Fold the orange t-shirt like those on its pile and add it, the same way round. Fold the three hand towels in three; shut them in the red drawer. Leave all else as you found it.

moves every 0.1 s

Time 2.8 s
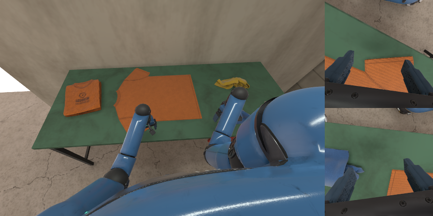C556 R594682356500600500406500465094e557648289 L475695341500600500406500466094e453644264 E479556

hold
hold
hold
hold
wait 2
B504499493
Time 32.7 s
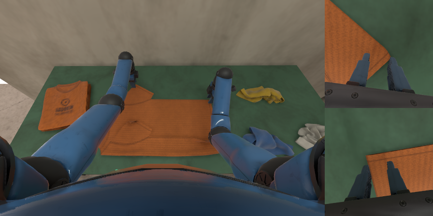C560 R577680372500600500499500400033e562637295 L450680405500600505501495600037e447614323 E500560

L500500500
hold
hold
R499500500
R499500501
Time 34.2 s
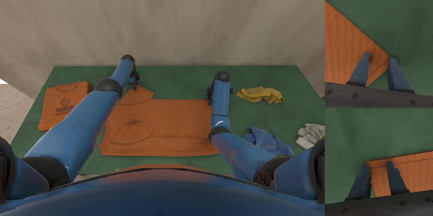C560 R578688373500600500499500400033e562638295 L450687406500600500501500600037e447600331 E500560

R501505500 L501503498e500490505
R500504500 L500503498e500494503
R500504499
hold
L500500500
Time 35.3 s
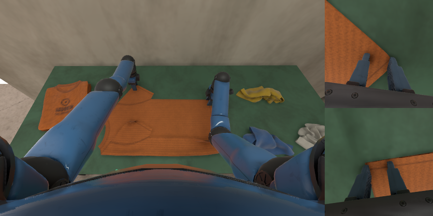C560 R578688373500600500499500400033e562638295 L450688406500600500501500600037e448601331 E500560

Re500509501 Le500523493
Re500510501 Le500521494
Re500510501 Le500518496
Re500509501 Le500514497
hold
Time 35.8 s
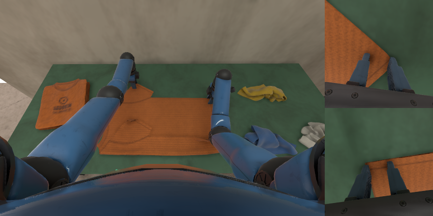C560 R578683373500600500499500400033e562637296 L450683406500600500501500600037e448607327 E500560

Le500504500
hold
hold
hold
R500504499499500500500 L500501500
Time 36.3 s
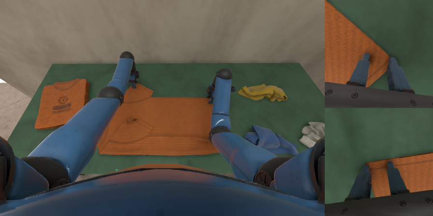C560 R578683373500600500499500400033e562637296 L450682406500600500501500600037e447607327 E500560

L501502500
L501503500499499500500
R500505499500500500492 L501502501499499500490
R500505498 L500502499500500500490
R500505497500500500490 L500502498500500500490
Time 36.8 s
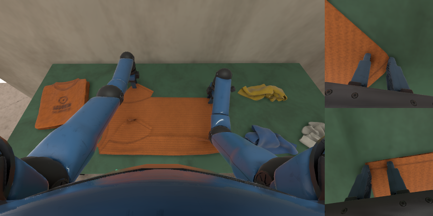C560 R578683373500600500499500400033e562637296 L450683406500600500500500600027e448606328 E500560

R500505496 L500502497500500500490
R500505496500500500490 L501502497500500500490
R500505497500500500490 L501502497500500500490
R500505497500500501490 L500502497499500500490
R500505497 L500502498499500500493
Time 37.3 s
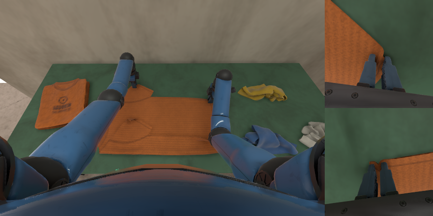C560 R578683372500600500499500400011e562638295 L450683404500600500500500600011e447610326 E500560

R500505497499500500494 L500502497500500500492
R500505496499500500494 L500502497500500500497
R500505497 L500502497
R500505496 L501502497
R500505496 L501502497
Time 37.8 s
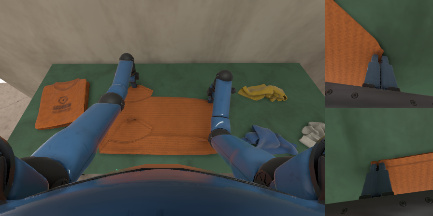C560 R578683370500600500499500400003e562639293 L451683403500600500500500600006e447612324 E500560

L500502497
R500505497 L500502498
hold
hold
hold
R500502497501500500500 L500496498503500500500
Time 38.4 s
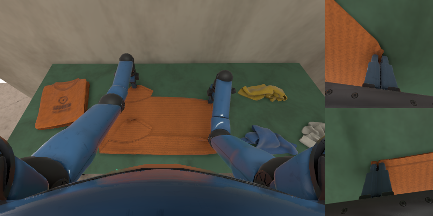C560 R578683370500600500499500400003e562639293 L450683402500600500500500600006e447613323 E500560

R500499497503500500500 L500489497505500500500
R500496497504500500500 L500484495506500500495
R500494496505500500500 L500481494507500500500
R500492496506500500500 L500479489509500500500
R500491495507500500500 L500476485511500501500
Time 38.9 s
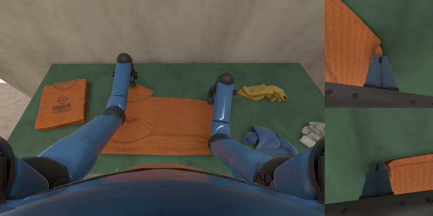C560 R578680368500600509499509400003e561642287 L450674399500599513500487599004e447626312 E500560

R501491493507500500500 L500475480512500501500
R500491491507500500500 L500474476512500500500
R500492490508500500500 L500475473512500500500
R500492489508500500500 L500477471512500500500
R500493489507500500500 L500481469511500500500
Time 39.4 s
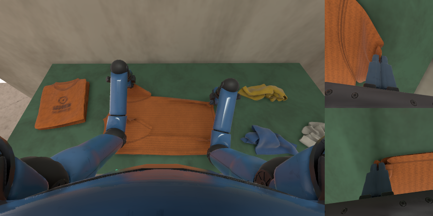C560 R578675363501597523499523403003e560646277 L450660386500593536500464593004e447640293 E500560

R500493488507500500500 L500484467510500500500
R499494487508500500500 L500486465510500500500
R499494487508500500500 L500487463510500500500
R500496487507500500500 L500490462510500500500
R500497486507500500500 L500494462509500500500
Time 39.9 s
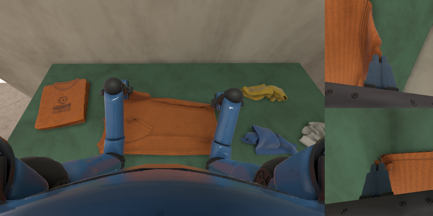C560 R578672357501593537499537407003e557649265 L450652366500585553500447585004e446648270 E500560

R500499487506500500500 L499499463505500500500
R500501487505500500500 L499503464502500500500
R500502488505500500500 L500508464
R500503488505500500500 L500511464
R500503487504500500500 L500512464
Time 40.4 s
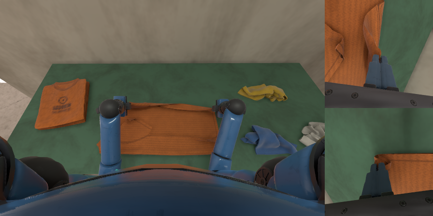C560 R578673349501589546499546411003e554651252 L450655346500582557500443582004e444651246 E500560

R500503487504500500500 L500512465
R500503488504500500500 L500514465498500500500
R500504488 L500517465496500500500
R499505488501500500500 L499519466496500500500
R499506488501500500500 L499520467496500500500
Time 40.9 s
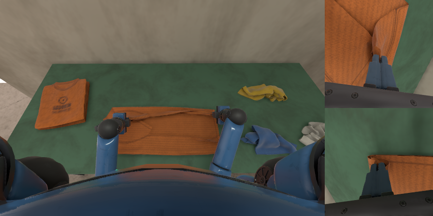C560 R578674344501586551500551414002e550650243 L450662329500584555500445584004e442647223 E500560

R500506489502500500500 L500520469496500500500
R500505490 L500518472496501500500
R500504491501500500500 L500516476496501500500
R500504492 L500515480497500500500
R500504494 L500513484497500500500
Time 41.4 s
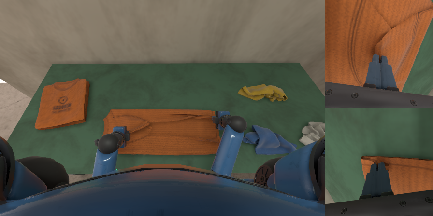C560 R578677337501585553499553415002e547650236 L449673313500588548500452588004e439640207 E500560

R500503495 L500511487496500500500
L500506492
hold
R500500500 L500500500
hold
hold
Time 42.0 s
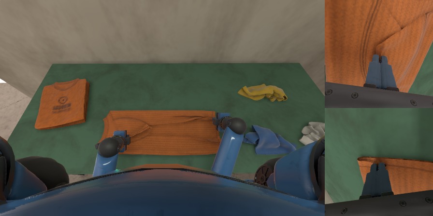C560 R578678336501585553499553415002e546649234 L449676309500589545500455589004e438639205 E500560

R500500499
R500500497 L500501498
R500501494 L500503495
R500501494 L500503495
R500500495500500500507 L500502496500500500510
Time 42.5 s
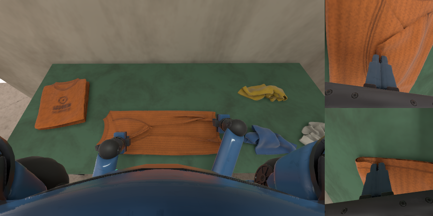C560 R578679334501585553499553415002e545649233 L449677307500589545500455589004e438638203 E500560

L500501497500500500506
R500500499
hold
L500499500
hold
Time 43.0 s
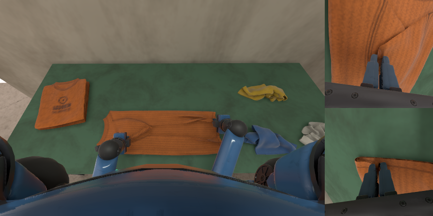C560 R578679333501585553499553415009e545649232 L449677307500589545500455589010e438637202 E500560

hold
hold
R500499500500500500510 L500500500500500500509
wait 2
L500499499
hold
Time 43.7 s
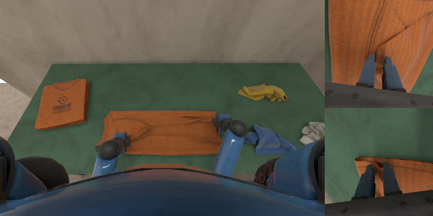C560 R578678333501585553499553415019e545649232 L449677307500589545500455589019e438637202 E500560

hold
R500499499500500500509 L500500500500500500510
hold
R500499499 L500499500
R500497499 L500496499
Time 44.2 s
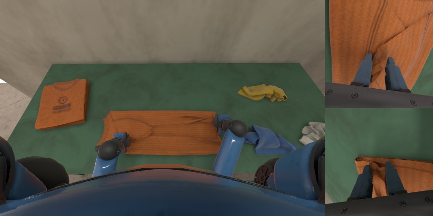C560 R578678333501585553499553415028e545649232 L449677306500589545500455589029e438637202 E500560

R500495498 L500495498
L500497498
hold
hold
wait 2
R500498500 L500498500
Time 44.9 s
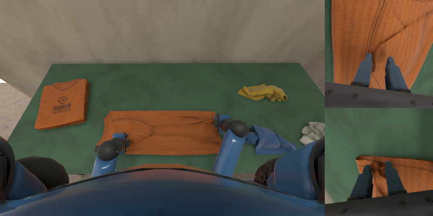C560 R578677333501585553499553415028e545649232 L449675306500589545500455589029e437637202 E500560

R500494500e500495500 L500494500e499495500
R500489500e500489500 L500489500e499489500
R500484500e500483500 L500484500e500483500
R500479500e500480500 L500479500e500480500
R500474500e501479501 L500474500e500479501
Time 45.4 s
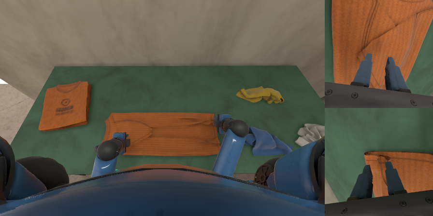C560 R578676333501585553499553415028e545650232 L449674306500589545500455589029e437638202 E500560

R500474500e501480502 L500474500e500480501
R500477500e500480501 L500477500e500480500
R500479500e500480500 L500480500e500480500
R500481500e500480500 L500481500e500480500
R500481500e500480500 L500480500e500480500
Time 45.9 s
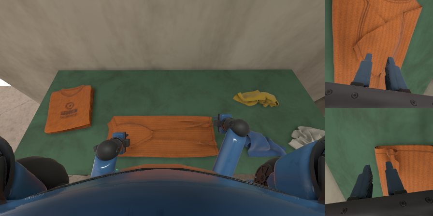C560 R578675333501585553499553415028e545650233 L449673306500589545500455589029e437638202 E500560

R500479500e500480500 L500479500e500480500
R500480500e500480500 L500481500e500479500
R500480500e500480500 L500481500e500479499
R500480500e500480500 L500480500e500479500
R500480500e500480500 L500479500e500479500
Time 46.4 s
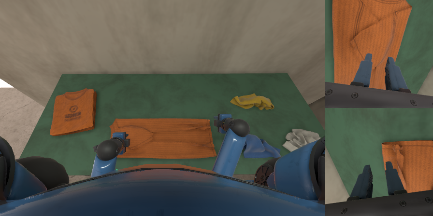C560 R578675333501585553499553415028e545650233 L449674306500589545500455589029e437638202 E500560

R500480500e500479500 L500480500e500479500
R500479500e500479500 L500479500e500479500
R500479500e500479500 L500479500e500479500
R500479500e500479500 L500479500e500479500
R500480500e500479500 L500480500e499479499
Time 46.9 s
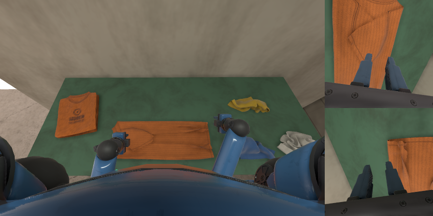C560 R578675333501585553499553415028e545650233 L449674306500589545500455589029e437638202 E500560

R500484500e499479499 L500484500e499478499
R500489500e499483498 L500489500e500482498
R500494499e499491499 L500494500e500491499
hold
hold
L500499500
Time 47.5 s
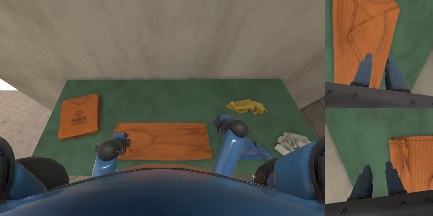C560 R578677332501585553499553415028e544649232 L449675306500589545500455589029e437637202 E500560

hold
hold
B500500497
B499500489
B498501478
R500500500 B497501467
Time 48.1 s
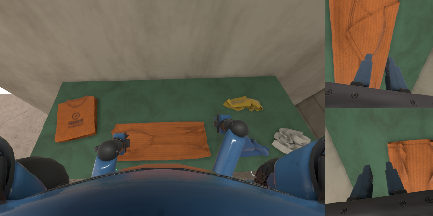C560 R578677332501585553499553415028e545649233 L449675306500589545500455589029e438637201 E500560

B495502458
B494502450
R500499499 B494502441
B494502435
B492503430
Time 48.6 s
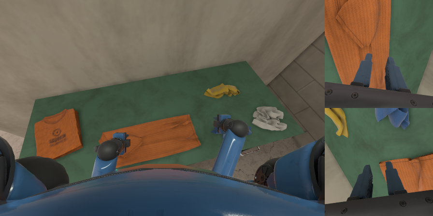C560 R577677333501585553499553415028e545649234 L449675306500589545500455589029e438637201 E500560

B492503425
B492503422
B492503421
B492503421
B492503423
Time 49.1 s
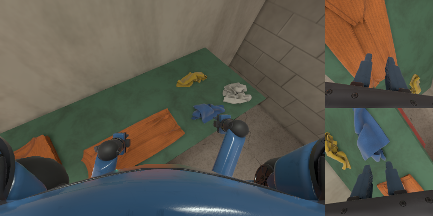C560 R577677333500585553499553415028e544649234 L449675306500589545500455589029e438637201 E500560

B492503426
B492503431
B493503437
B494502443
B495502451
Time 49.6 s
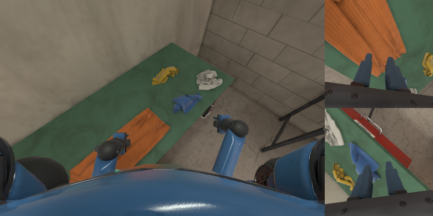C560 R578677333500585553499553415028e545649232 L449675306500589545500455589029e437637202 E500560

B496501461
B497501471
B498501481
B499500491
hold
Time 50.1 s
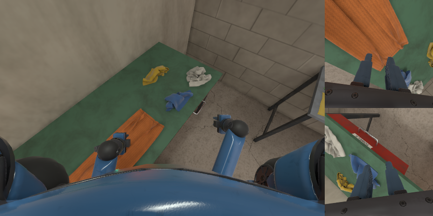C560 R577677333501585553499553415028e544649232 L449675306500589545500455589029e437637202 E500560

hold
hold
R478505501498503500500 L501505513498503500500
R457509501495505501500 L502510526496505501500
R450511502494506501500 L502512531496506501500
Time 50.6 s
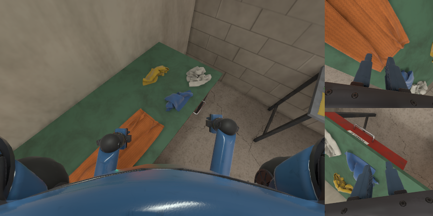C560 R568679333502587550496550413028e547648230 L450677312501591543504457590029e440641209 E500560

R451512503494506501503 L501513531496506501503
R452512503494506502500 L501513530495506501500
R455512502494506502500 L502513528495506501500
R457512501494505502500 L502513527496506500500
R458512501494505502500 L502512526496506500500
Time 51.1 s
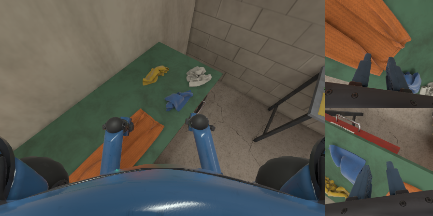C560 R541686334506592538484538409031e555649235 L451686329505594534516466593032e443648229 E500560

R460512502494506502500 L501512526496506501500
R462513503494506502503 L501513526496506501503
R464513503494506501500 L501514525496506501500
R467513503494506501500 L501513524496506501500
R470513503494506502500 L501513523496506501500
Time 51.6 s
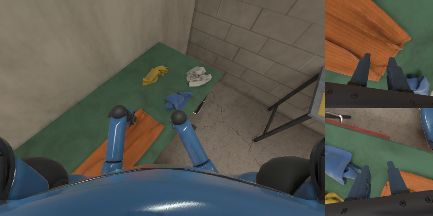C560 R521693336508596527472528408034e553651248 L452693343506597525528474593035e445651247 E500560

R473513504494505502500 L501513522496506501500
R475513504494505502500 L501514521496506501500
R477514504494506502500 L501514521496506501500
R479514505495506502500 L501514521496506501500
R480514505496506503504 L501514520496506502504
